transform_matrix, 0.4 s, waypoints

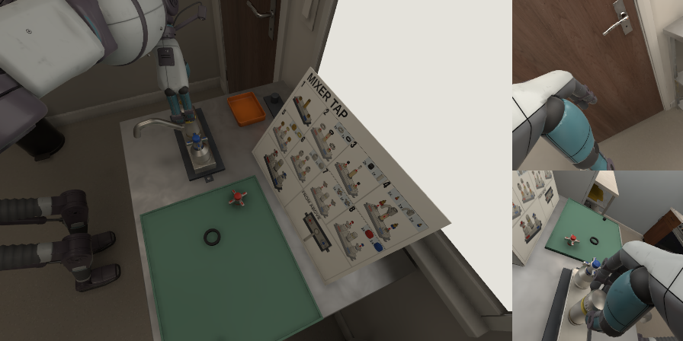R 726 -98 146, 1 1 -100, -30 -95 -1, 35, tips 21 30 153, 34 85 155, 9 86 155. L 706 475 205, 0 0 -100, -100 0 0, 119, tips 22 14 152, 30 -130 154, 6 -130 154. Base. Camera 691 -611 618, 23 47 -85, 91 -41 2
right matrix: 0.954 -0.300 0.008 0.726 -0.300 -0.954 0.006 -0.098 0.006 -0.008 -1.000 0.146; gripper: 0.035; thumb: 0.021 0.030 0.153; index: 0.034 0.085 0.155; middle: 0.009 0.086 0.155
left matrix: 0.000 -1.000 -0.001 0.706 -1.000 0.000 -0.001 0.475 0.001 0.001 -1.000 0.205; gripper: 0.119; thumb: 0.022 0.014 0.152; index: 0.030 -0.130 0.154; middle: 0.006 -0.130 0.154
base: 0.000 0.000 0.000

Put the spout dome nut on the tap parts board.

right matrix: 0.939 0.344 0.002 0.726 0.344 -0.939 0.015 -0.098 0.007 -0.014 -1.000 0.147; gripper: 0.018; thumb: 0.022 0.042 0.151; index: 0.033 0.079 0.154; middle: 0.009 0.079 0.153
left matrix: 0.001 -1.000 -0.001 0.706 -1.000 -0.001 -0.001 0.475 0.001 0.001 -1.000 0.205
